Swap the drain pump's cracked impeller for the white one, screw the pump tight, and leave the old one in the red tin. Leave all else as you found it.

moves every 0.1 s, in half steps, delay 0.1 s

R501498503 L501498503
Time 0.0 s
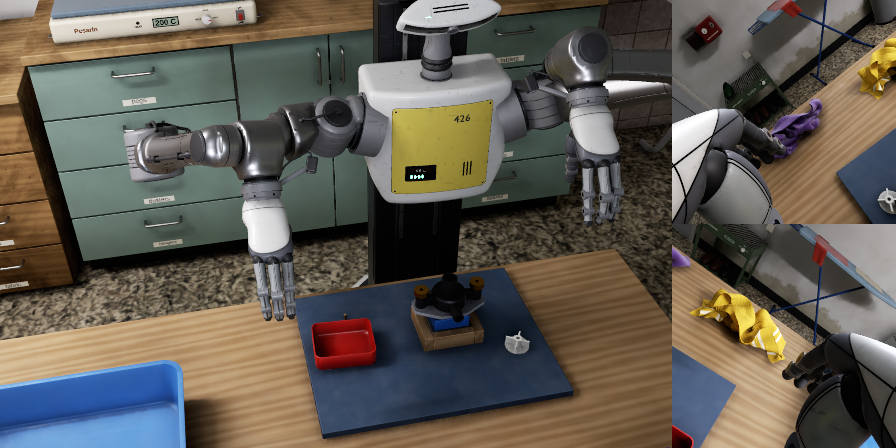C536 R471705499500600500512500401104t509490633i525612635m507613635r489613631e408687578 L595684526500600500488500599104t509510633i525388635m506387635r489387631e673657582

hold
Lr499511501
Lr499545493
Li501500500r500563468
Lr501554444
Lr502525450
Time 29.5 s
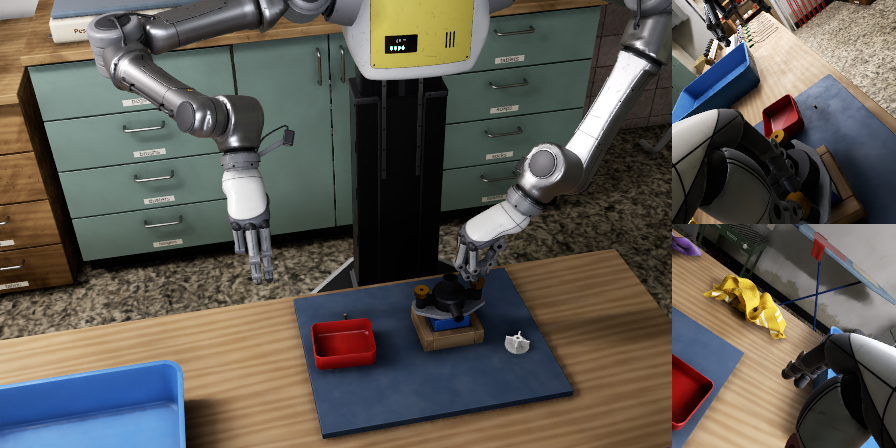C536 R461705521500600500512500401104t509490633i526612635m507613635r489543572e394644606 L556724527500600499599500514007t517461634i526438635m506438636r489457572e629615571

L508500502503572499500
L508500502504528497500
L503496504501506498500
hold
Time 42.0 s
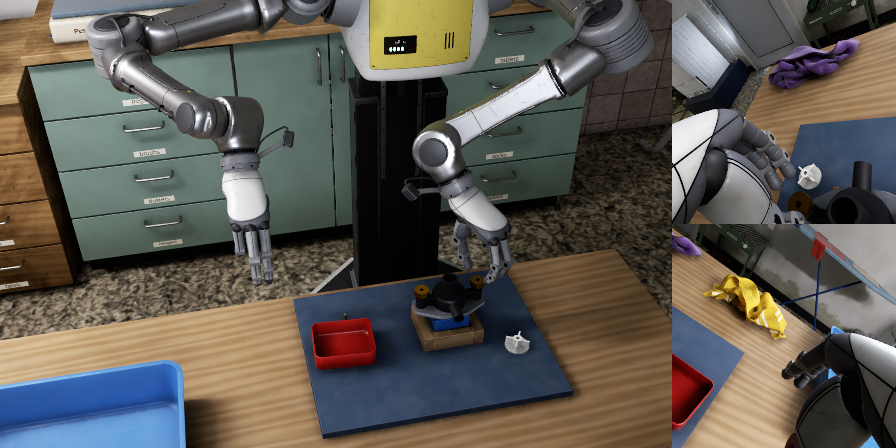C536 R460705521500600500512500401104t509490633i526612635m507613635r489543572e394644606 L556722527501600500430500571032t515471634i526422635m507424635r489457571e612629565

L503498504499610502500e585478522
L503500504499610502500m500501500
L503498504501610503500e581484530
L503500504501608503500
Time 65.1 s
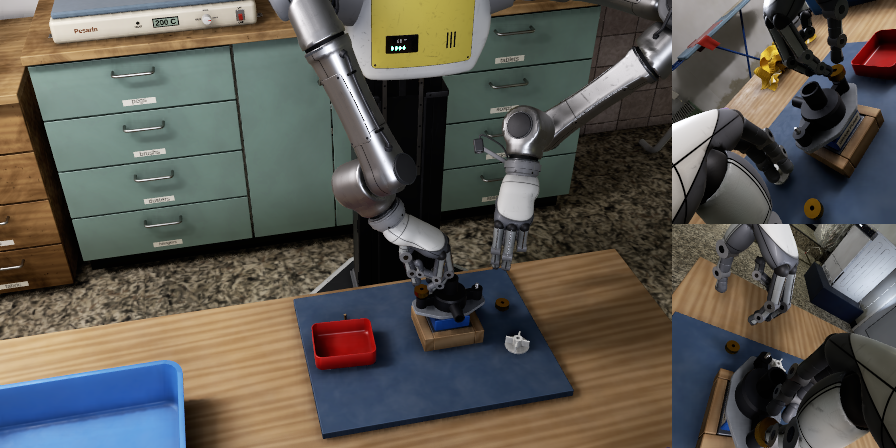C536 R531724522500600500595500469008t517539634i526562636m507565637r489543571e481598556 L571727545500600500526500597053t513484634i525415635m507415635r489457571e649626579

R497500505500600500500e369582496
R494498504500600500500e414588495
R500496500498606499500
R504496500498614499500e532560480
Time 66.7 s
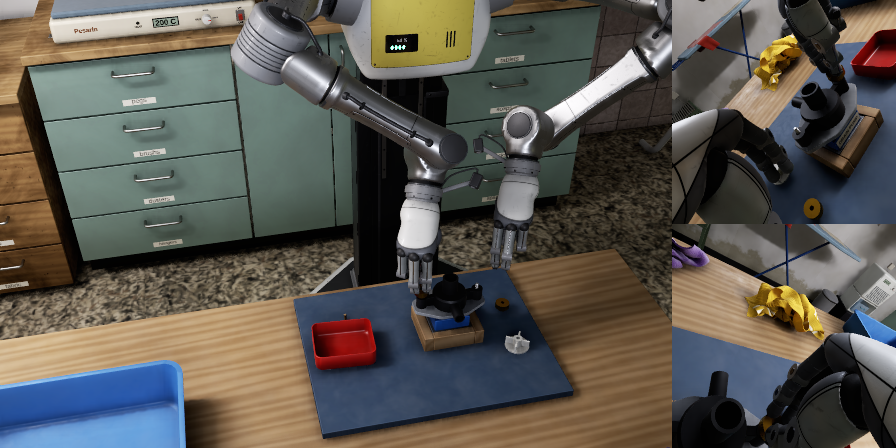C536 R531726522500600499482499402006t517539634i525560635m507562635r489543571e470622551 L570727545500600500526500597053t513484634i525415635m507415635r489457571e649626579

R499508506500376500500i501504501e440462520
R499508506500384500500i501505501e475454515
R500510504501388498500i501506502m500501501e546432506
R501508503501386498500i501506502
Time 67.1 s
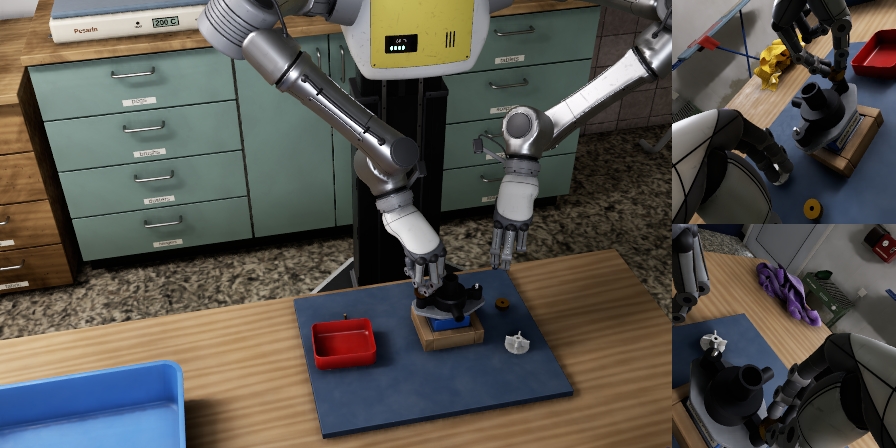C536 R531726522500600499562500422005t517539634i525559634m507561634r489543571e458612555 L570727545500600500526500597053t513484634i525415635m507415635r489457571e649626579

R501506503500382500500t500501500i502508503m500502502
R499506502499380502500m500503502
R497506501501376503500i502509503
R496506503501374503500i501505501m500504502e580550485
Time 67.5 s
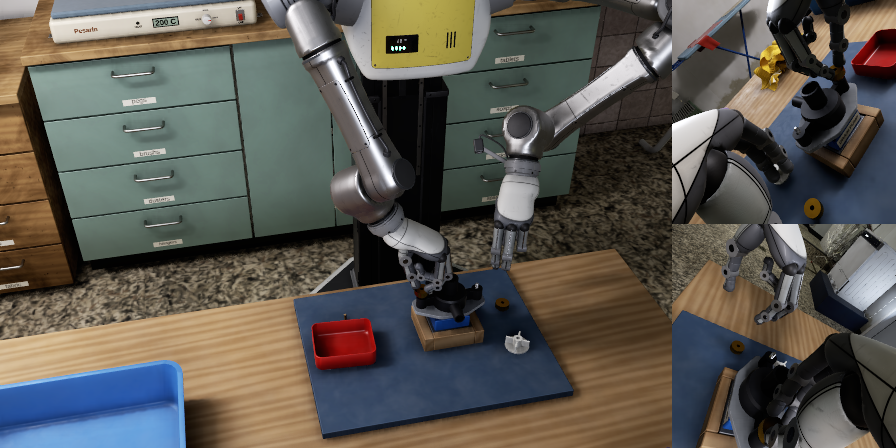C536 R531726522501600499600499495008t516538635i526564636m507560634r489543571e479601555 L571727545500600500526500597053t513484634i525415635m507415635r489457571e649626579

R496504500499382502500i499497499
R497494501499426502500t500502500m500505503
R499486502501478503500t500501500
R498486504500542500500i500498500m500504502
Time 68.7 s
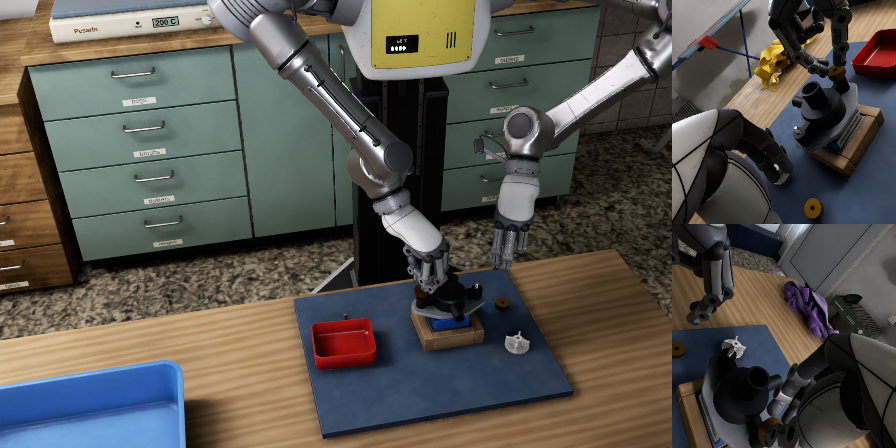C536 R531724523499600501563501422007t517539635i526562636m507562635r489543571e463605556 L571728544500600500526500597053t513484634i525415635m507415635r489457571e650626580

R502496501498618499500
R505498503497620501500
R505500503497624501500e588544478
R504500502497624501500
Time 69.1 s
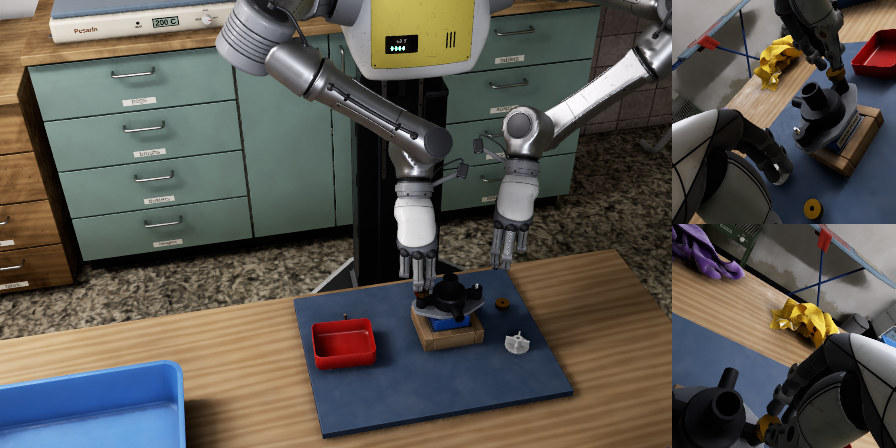C536 R531724523500600501482501402007t517539635i526562636m507562635r489543571e464618552 L571727544500600500526500597053t513484634i525415635m507415635r489457571e649626579

R502500501499624502500
R501502503501592503500
R501500503499544502500
hold
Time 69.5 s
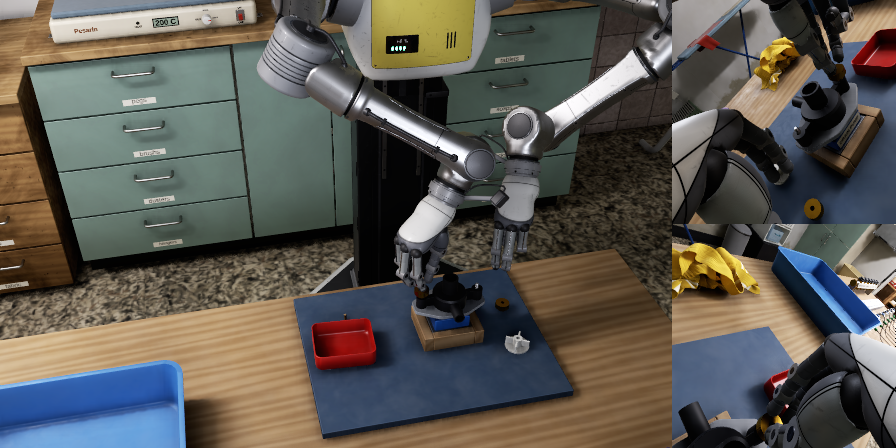C536 R531724522500600500420500440007t517539635i526562636m507562635r489543571e479627550 L571728544500600500526500597053t513484634i525415635m507415635r489457571e649626579

hold
hold
R499500502
R499510502
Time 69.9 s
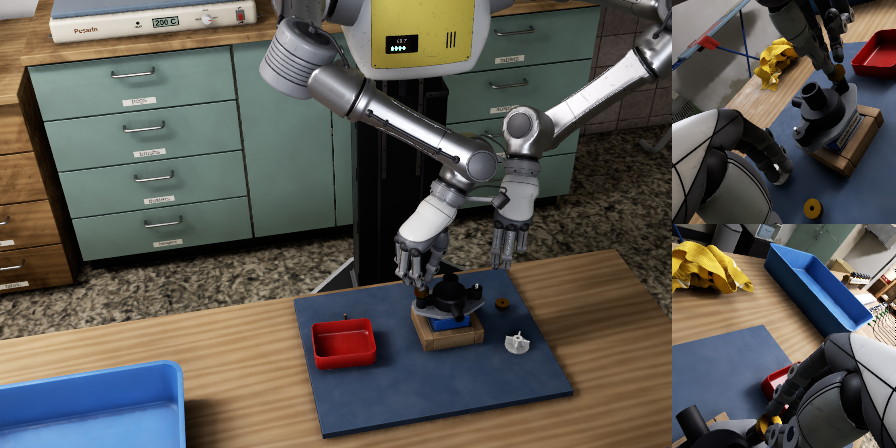C536 R531724523500600500419500441007t517539635i526562636m507562635r489543571e481628550 L571727545500600500526500597053t513484634i525415635m507415635r489457571e649626579

R499518502500492500500
R499512502500450500500
R499510502501404498500
R499508502503380499500
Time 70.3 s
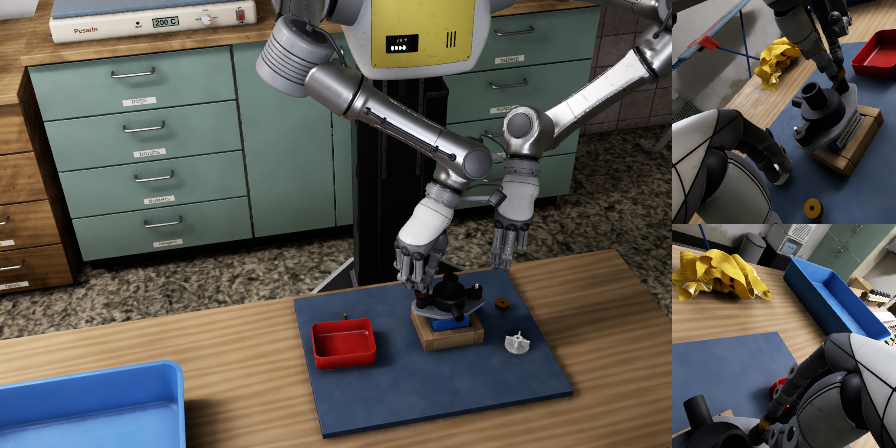C536 R531726522499600499435499424006t517539635i525560635m507561635r489543571e479627550 L571727545500600500526500597053t513484634i525415635m507415635r489457571e649626579

R498508504502376501500i501503501m500501501
R498508504502376501500e421466518
R499508506503378499500i502505502m501503501e431462520
R497508505501378498500i502506502e458456518
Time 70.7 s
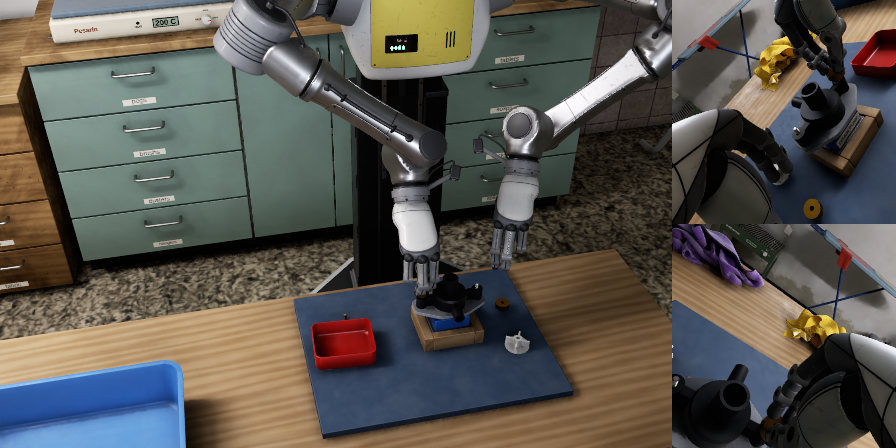C536 R531726522499600500518500402005t517538635i525558634m506560634r489543571e464618553 L570727545500600500526500597053t513484634i525415635m507415635r489457571e649626579

R498510508501380498500i502507502
R500510504500386500500t500501500m500503502
R502508501500390500500i502508503m500503502
R502506501500388500500i502509503
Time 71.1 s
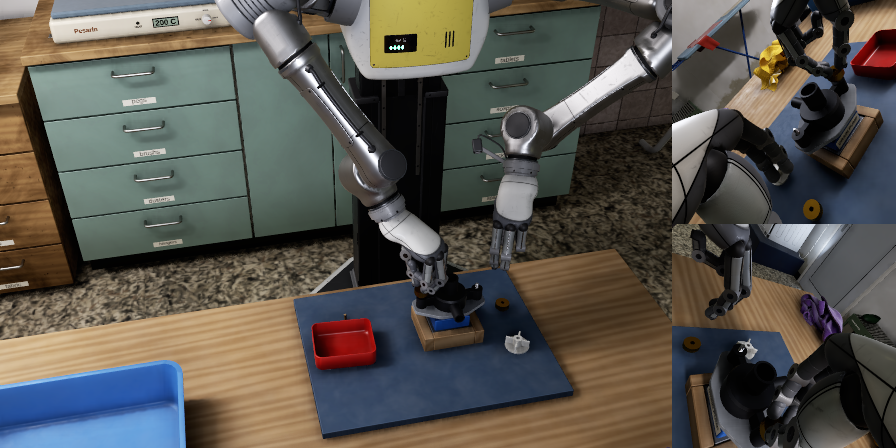C536 R531726522501600499586499448004t517539635i525558634m507560634r489543571e466604555 L570727545500600500526500597053t513484634i525415635m507415635r489457571e649626579

R500506500499382502500t500502499i502510503m500505502
R497506501501378503500i500501501m500505503
R496506500501376503500i499496499
R496500500501408503500
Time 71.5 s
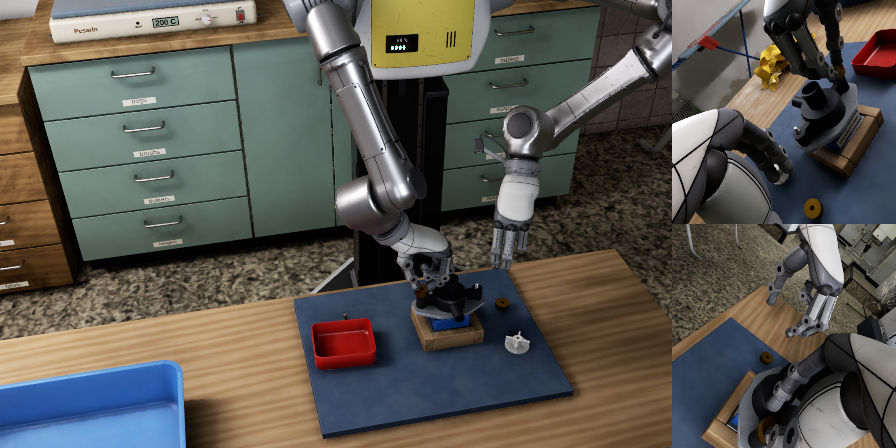C536 R531726522501600500595499532009t516538634i527566637m507561634r489543571e488603554 L570727545500600500526500597053t513484634i525415635m507415635r489457571e649626579

R498490504501456503500i499497499m501506503
R499486506500518500500
R499488506498578499500t500499500
R496494505500612500500m500498499
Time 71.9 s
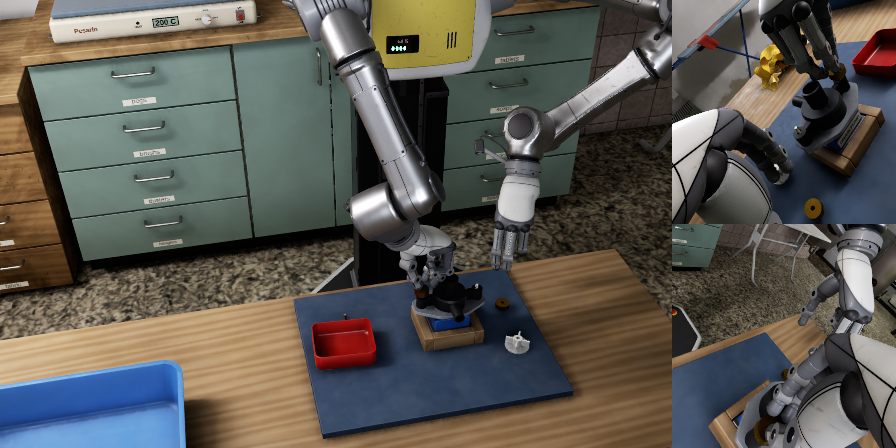C536 R531724522500600500589500546008t517540634i525562636m507566637r489543571e492606554 L571728544500600500526500597053t513484634i525415635m507415635r489457571e649626579

R495496502500622500500m499496498
R497498501498618499500
R499498502499606497500
R500500504501598498500
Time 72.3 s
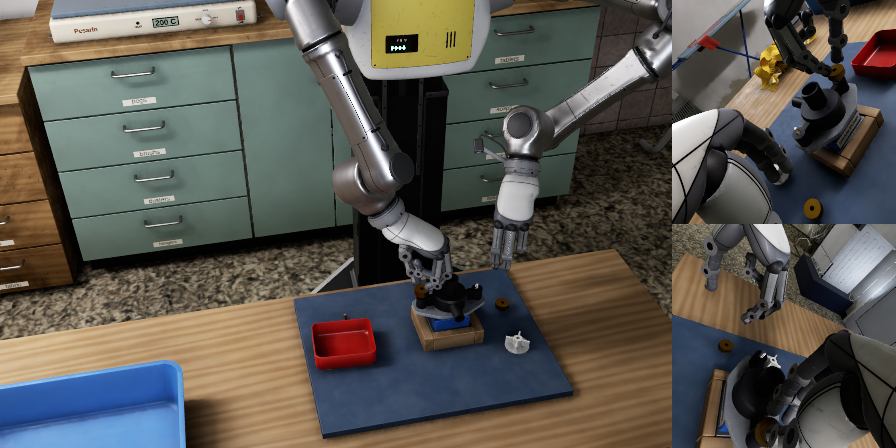C536 R531724522500600499593500463007t517539634i525562636m507562635r489543571e480598556 L571727545500600500526500597053t513484634i525415635m507415635r489457571e649626579

R497500507502596501500
R494498504500596500500e411600496
R496496500498604499500
R504496500498614499500
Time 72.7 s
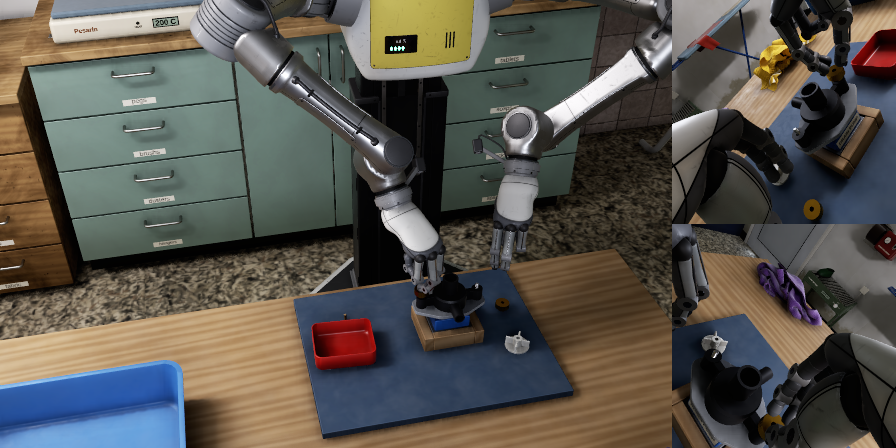C536 R530724523500600501547501412007t517539634i525562636m506562635r489543571e455613556 L570727544500600500526500597053t513484634i525415635m507415635r489457571e650626580

R505498503497622501500e576548474
R505500503496622503500
R504500502498622504500
R502500501499622502500
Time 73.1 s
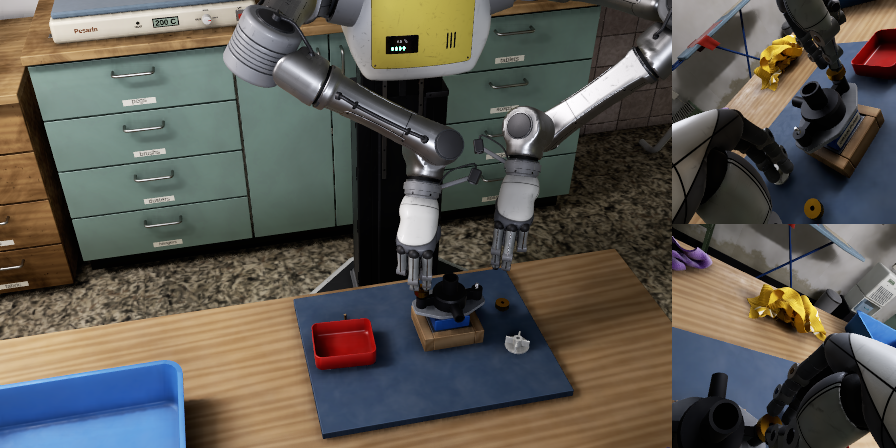C536 R531724523500600500463500407007t517539634i525562636m506562635r489543571e466623551 L571728544500600500526500597053t513484634i525415635m507415635r489457571e649626579

R501506503499598502500
R503516504499550502500
R501516503500486500500
R499510502500426500500
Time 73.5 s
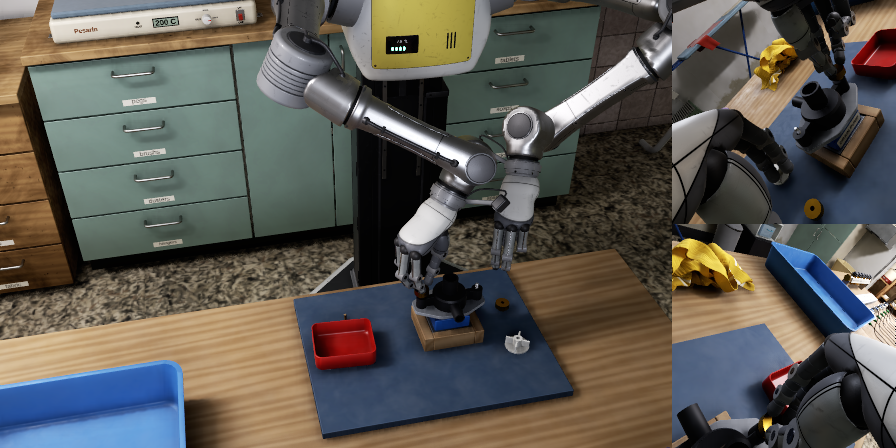C536 R531725522500600500420500440007t517539634i525561635m506562635r489543571e479632550 L571727544500600500526500597053t513484634i525415635m507415635r489457571e649626579

R499510502500390500500
R498508504500376500500
R498508504503374499500
R500508504503374499500i501503501e419464521
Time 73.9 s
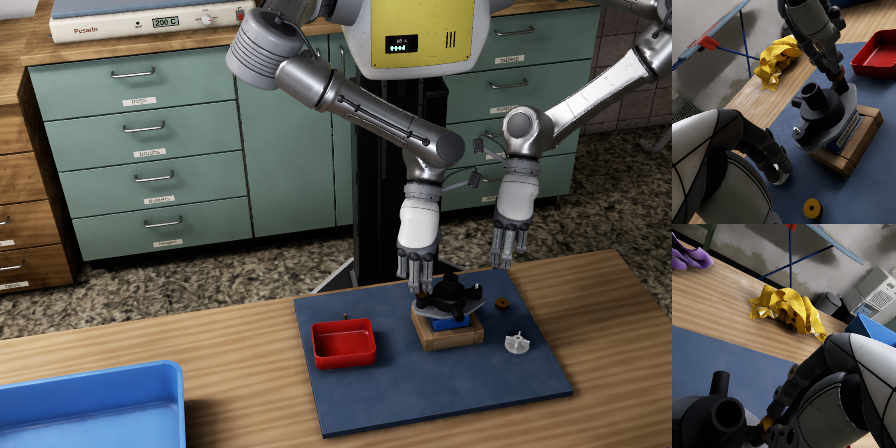C536 R531725522500600499484499401005t517539634i525560635m506561635r489543571e467625551 L570727545500600500526500597053t513484634i525415635m507415635r489457571e649626579

R499508506502378501500i502504501m501501501e451450519
R498508508500386500500i502506501m501502501e494440513
R501510507501390498500i502506502e557420505
R502510505501390498500i502507502
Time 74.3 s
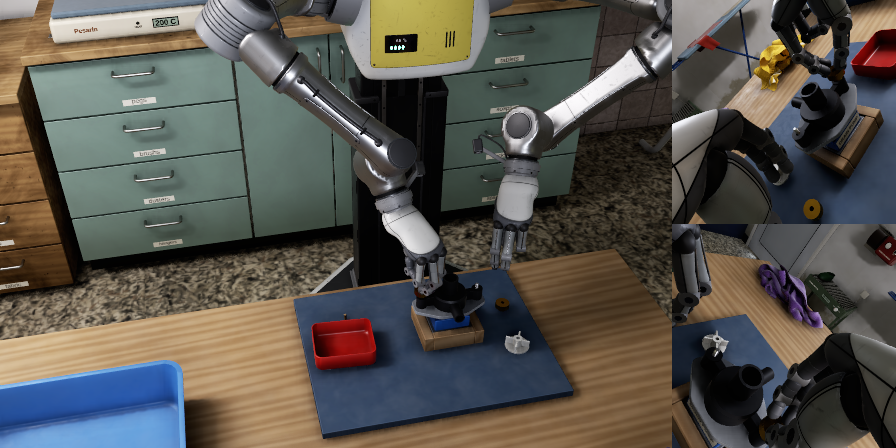C536 R531726522500600499564500423005t517539634i525559634m507561634r489543571e457613555 L570728545500600500526500597053t513484634i525415635m507415635r489457571e649626579

R501506503500390500500i502508503m500503502
R499506502499386502500i502509504m500504503
R497506501501380503500t500501501i502510504
R495506502501376503500i500502501m500505503
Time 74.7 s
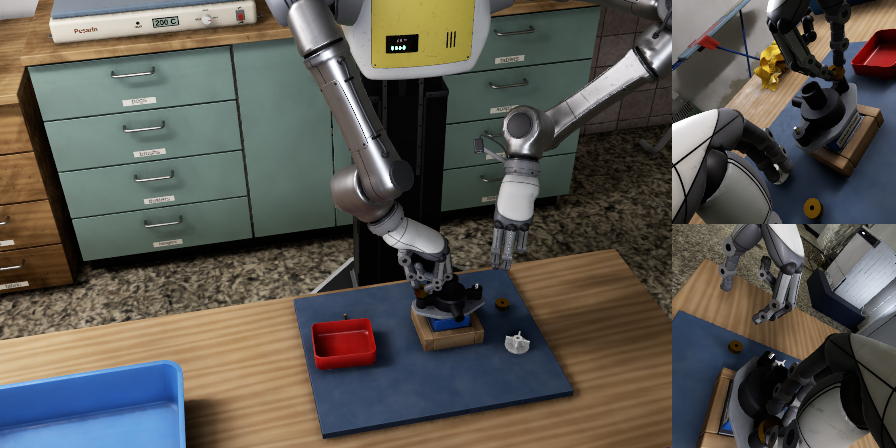C536 R531726522501600499600499494009t516537634i527565637m507560634r489543571e480600555 L571727545500600500526500597053t513484634i525415635m507415635r489457571e649626579

R496506500501380503500t501503500i499496499e577560488
R497506501501420503500i499495498m501506503
R499506502501468503500
Rm501506503
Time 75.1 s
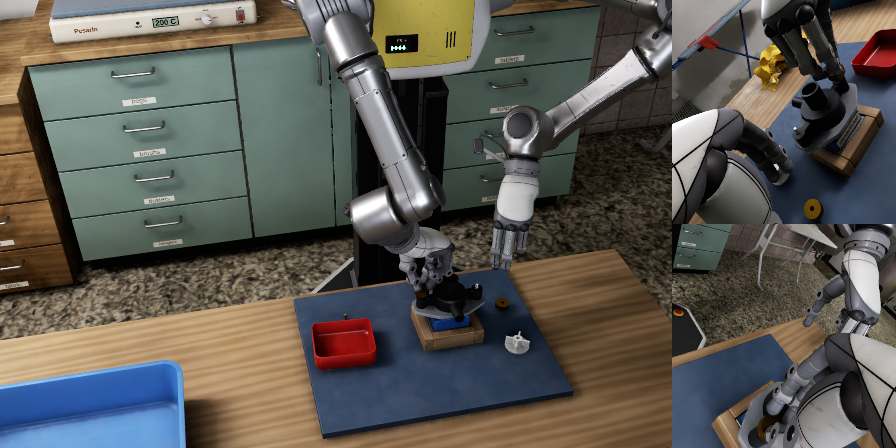C536 R531725522500600500582500557006t517539635i526562636m507560634r489543571e494608554 L571728544500600500526500597053t513484634i525415635m507415635r489457571e649626579

Rm500507504
R498506504500498500500
R498496504m500508504
R498486504500504500500
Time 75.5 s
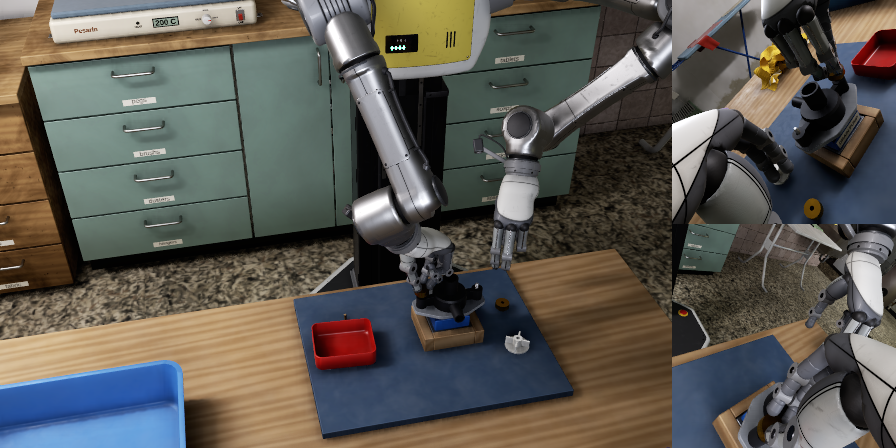C536 R531725522500600500581500558006t517539635i526562635m507560635r489543571e495608554 L570727545500600500526500597053t513484634i525415635m507415635r489457571e649626579

R500486504500544500500
R498492504500590500500m500499499
R498494504500616500500t500499500m500496498
R496496505498622499500m500495498
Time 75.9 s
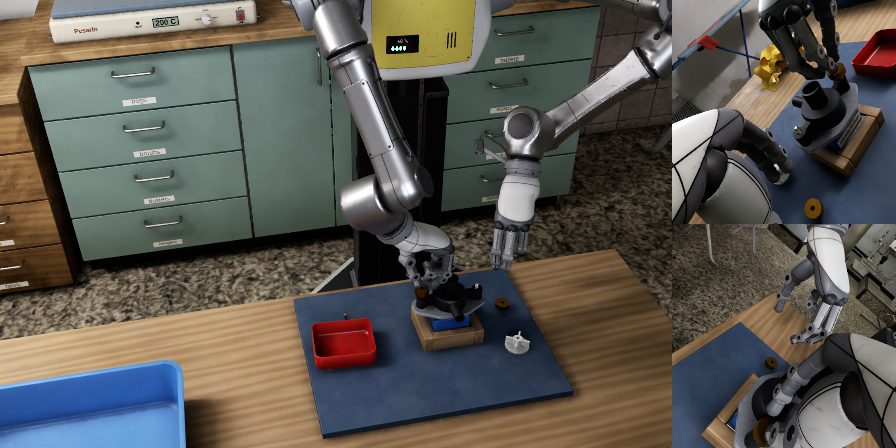C536 R531724522500600500598500519008t517540634i526562635m507566637r489543571e490602555 L571728544500600500526500597053t513484634i525415635m507415635r489457571e649626579

R496498503499614497500m500497498
R498500504501604498500
R499502506502598501500e351582496
R497500505500598500500e371604497
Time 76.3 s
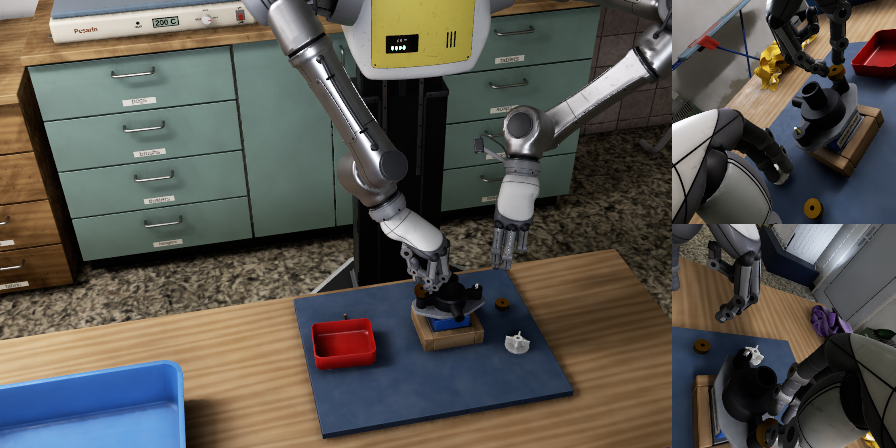C536 R531724522500600500581500442007t517539635i526562635m507562635r489543571e472599556 L571727545500600500526500597053t513484634i525415635m507415635r489457571e649626579

R493494501498598499500
R501494498496606500500
R506498501497616501500
R508500502497622501500e581546474
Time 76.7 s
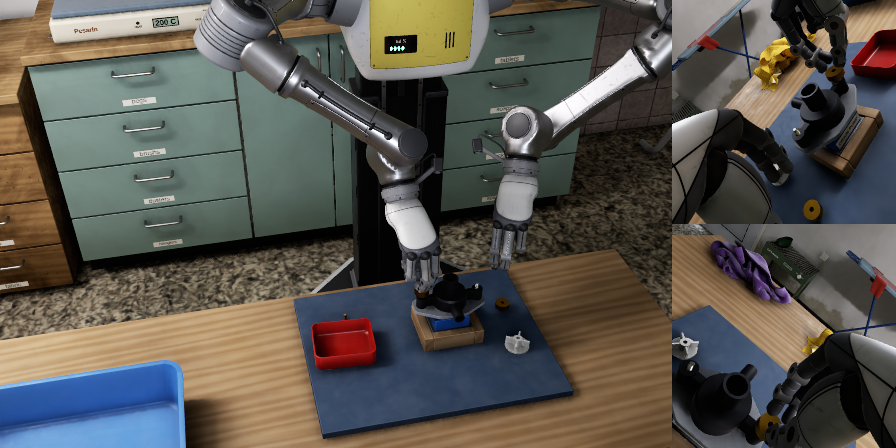C536 R530724523500600501519501402007t517539634i526562635m507562635r489543571e456617555 L570727545500600500526500597053t513484634i525415635m507415635r489457571e649626579

R504500502497622501500e593544477
R502500501499622502500
R502504501499616502500
R504510502499578502500
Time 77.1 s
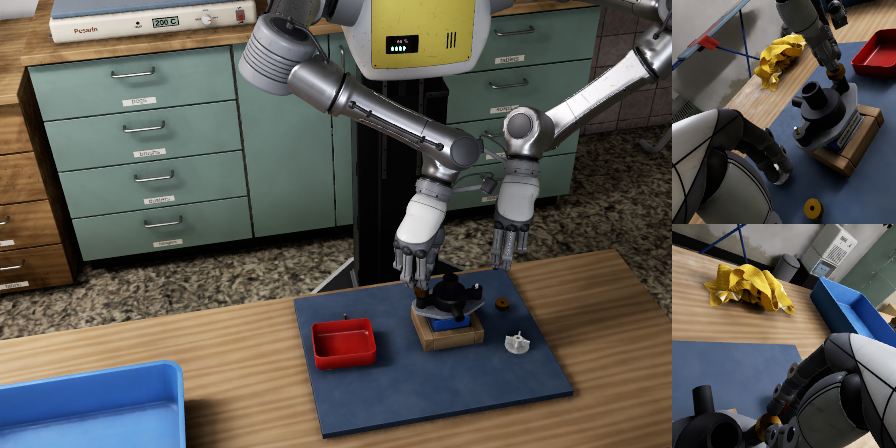C536 R531724522501600501436501424007t517539634i526562635m507562635r489543571e472626550 L571728544500600500526500597053t513484634i525415635m507415635r489457571e649626579

R503518504499526502500
R499514502499460502500
R499508502500408500500
R499508502500382500500
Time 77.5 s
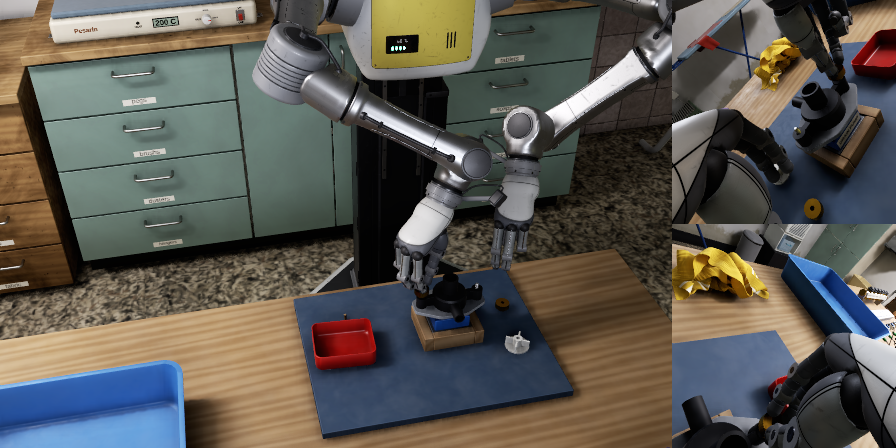C536 R531725522499600500433499426006t517539634i526561635m507562635r489543571e477630550 L571727545500600500526500597053t513484634i525415635m507415635r489457571e649626579

R499508502500374500500
R500508504503374499500i500502501m500500501
R500508504503376499500i501503502e432458521
R500508504500378500500i501504502e467444518
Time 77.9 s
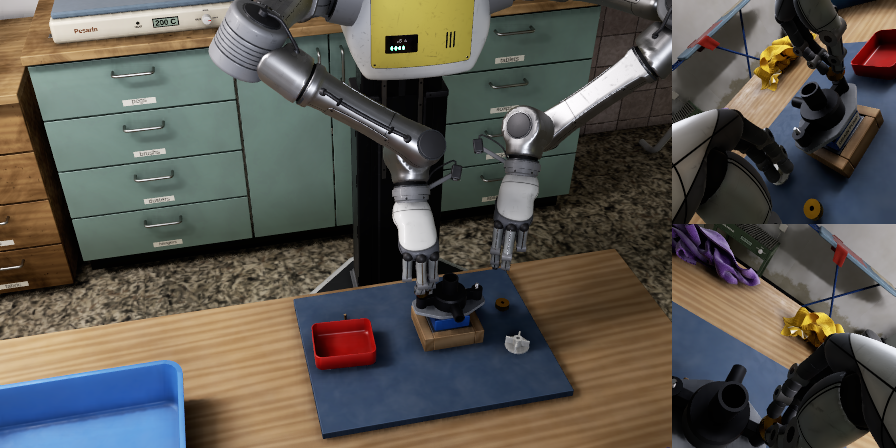C536 R531725522500600500515500401005t517539635i525559634m507561634r489543571e461621553 L570727545500600500526500597053t513484634i525415635m507415635r489457571e649626579

R499510506500382500500t500501500m500502502e520428509
R502510505501386498500i501507503
R501508503500390500500m500503502
R499508502500388500500i502509503
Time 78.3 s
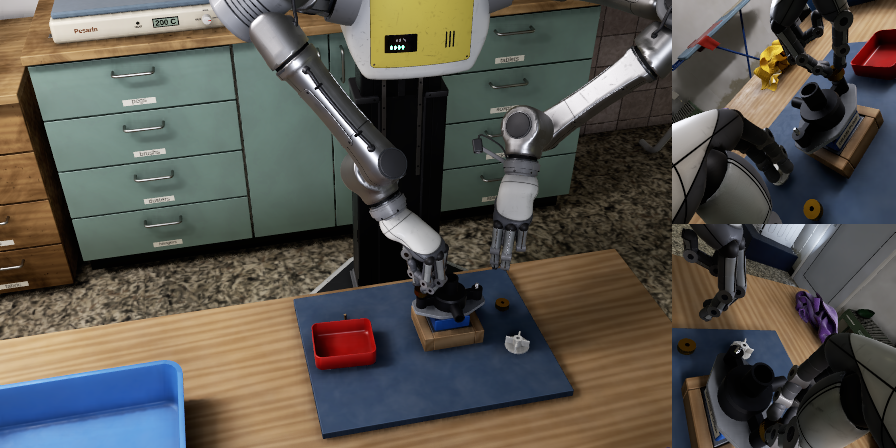C536 R531725522501600499584499445003t517539635i524557634m506559634r489543571e464605555 L570727545500600500526500597053t513484634i525415635m507415635r489457571e649626579

R497508501501382503500i503511503m501505502
R497508501500378504500t500502499i503512503
R496508503500376504500i503512503m501505502
R497504505501398503500i503512502
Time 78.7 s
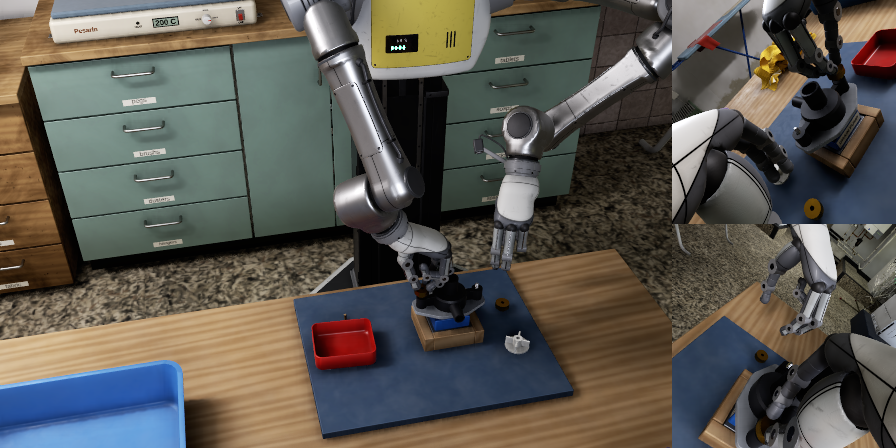C536 R531725522501600500596499526005t517539634i525559635m507561635r489543571e487602555 L570728544500600500526500597053t513484634i525415635m507415635r489457571e649626579

R497494505501442503500
R496486505499504502500i499498499m500504502
R497488505499566502500i498493499
R497492505500606500500i498493499m499498499
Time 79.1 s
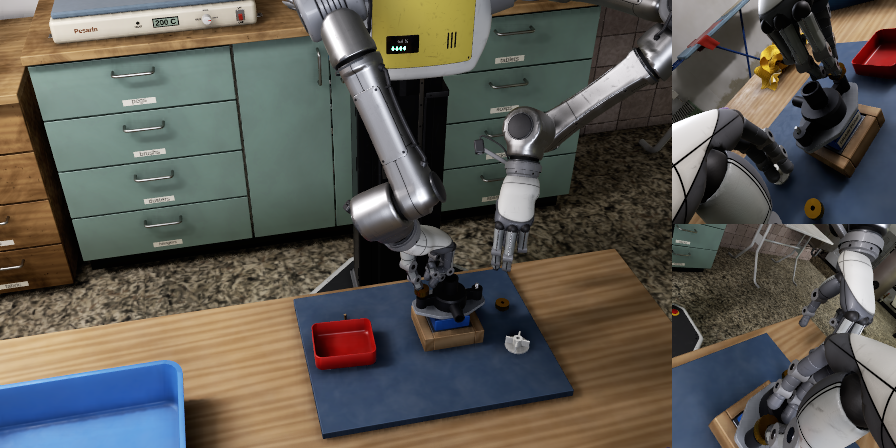C536 R531724522500600500588500548011t517540634i527568637m507565637r489543571e493606554 L571728544500600500526500597053t513484634i525415635m507415635r489457571e649626579

R496496503498620499500t500499500i499496499
R496498503498620499500
R498500504501608498500m500499499
R498504504501596498500
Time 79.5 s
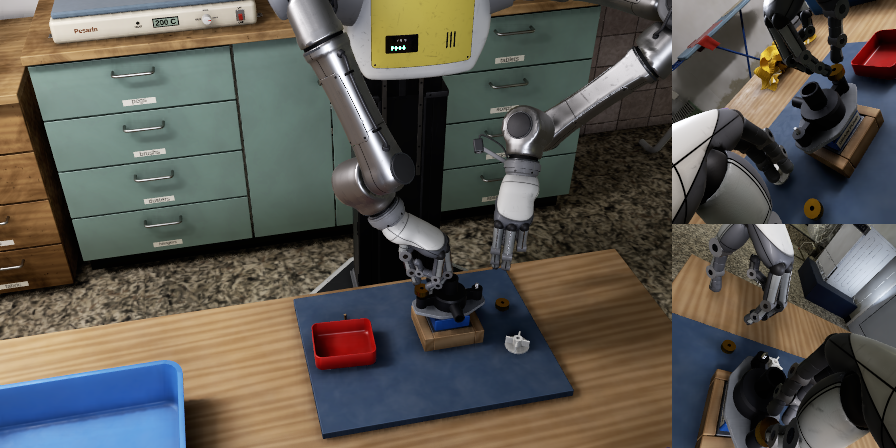C536 R531724522500600500594500466007t517539634i525562635m506563636r489543571e480598556 L571727545500600500526500597053t513484634i525415635m507415635r489457571e649626579

R496508503500562500500
R494514504500520500500
R502514501498468499500
R504508502498426499500e613462496
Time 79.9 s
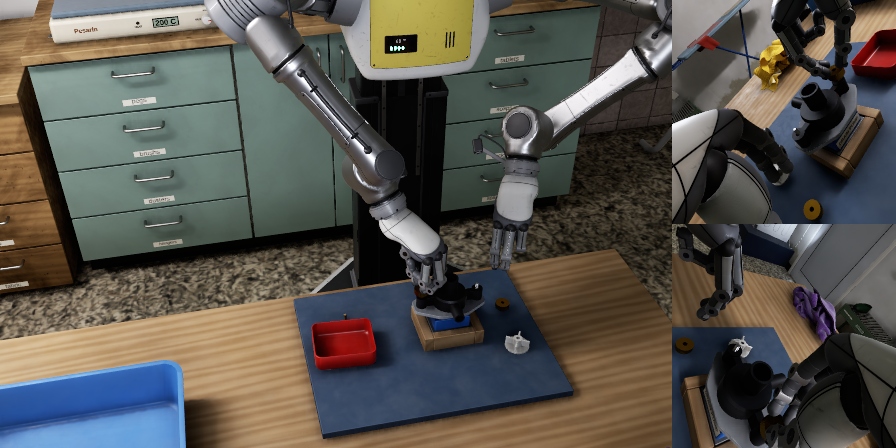C536 R531726522500600500577500437007t517539634i525562635m506561634r489543571e462606556 L570727544500600500526500597053t513484634i525415635m507415635r489457571e649626579

R500506500498400499500e620478495
R497506501501386503500m501503502
R496506498501378503500t500502500
R496506500501374503500m501503503
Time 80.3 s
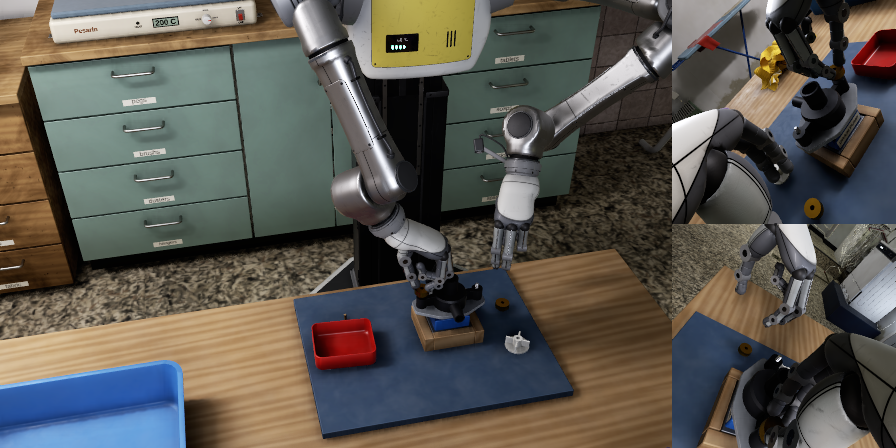C536 R531726523501600499600499505008t516537634i525562635m507560634r489543571e482601555 L571727545500600500526500597053t513484634i525415635m507415635r489457571e649626579

R496506500501398503500m500504503e562556490
R497506501502444501500t500503500
Rm500505503
Rm500506503
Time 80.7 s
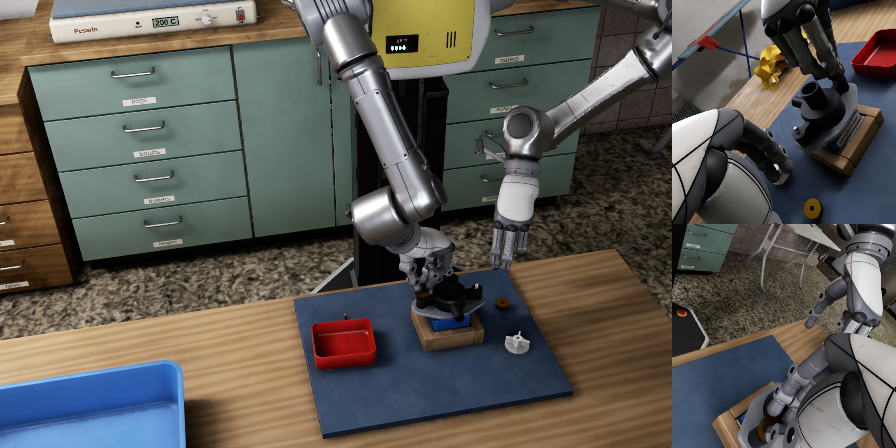C536 R531725522501600500581499558006t517539634i525562635m507559634r489543571e493608554 L571728544500600500526500597053t513484634i525415635m507415635r489457571e649626579

Rt500502500m500506504
R499502502t500498500i500503500m500510504
R499492502t499494500i500506500m500515504
R499482502499518502500t498489500i500509500m500520503
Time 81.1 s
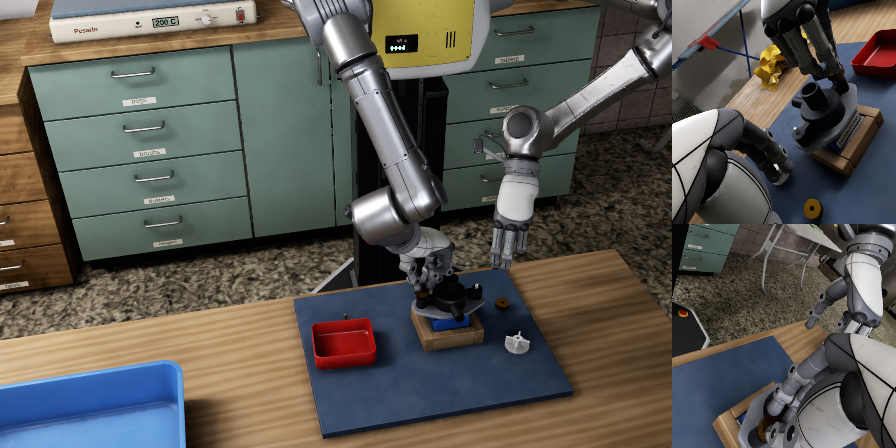C536 R531725522501600500581499558007t517539634i525563635m506561635r489543571e494608553 L570727545500600500526500597053t513484634i525415635m507415635r489457571e649626579

R498478504499558502500t498488500i500509501m500519501
R499480506500590500500t499493499i500507500m500514499
R497488505501600498500
R499494502498602499500m500503499
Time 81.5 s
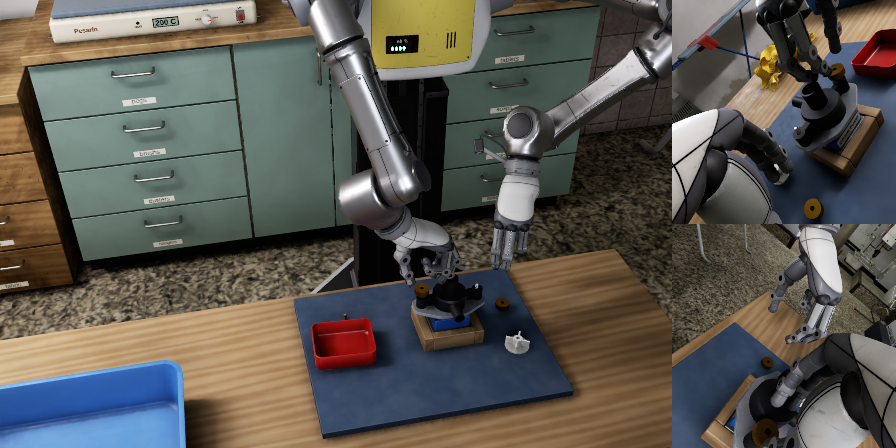C536 R531722522500600500599500516035t515527634i525573636m507583637r489543571e489600555 L571727544500600500526500597053t513484634i525415635m507415635r489457571e649626579

R500498500498602499500m500493499
R500498500498602499500m500491499
R500502504500600500500m500492499
R495500506502598501500t500500501m500496500e368600493
